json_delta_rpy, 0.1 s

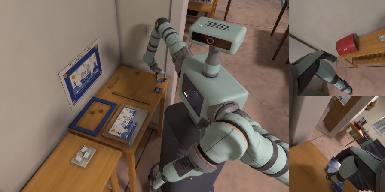R -1 -547 60, 0 0 -100, -78 63 0, 45, tips 12 10 104, 18 67 105, 3 67 105. L 376 413 576, 0 0 -100, -100 0 0, 81, tips 13 10 103, 18 -89 104, 3 -90 105. Base. Camera 511 601 1092, -23 -68 -70, -95 31 0

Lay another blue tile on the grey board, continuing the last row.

{"right": {"position": {"x": 14.3, "y": 16.7, "z": 1.7}, "grip": 0.37}, "left": {"position": {"x": 0.3, "y": 0.3, "z": -0.2}}}
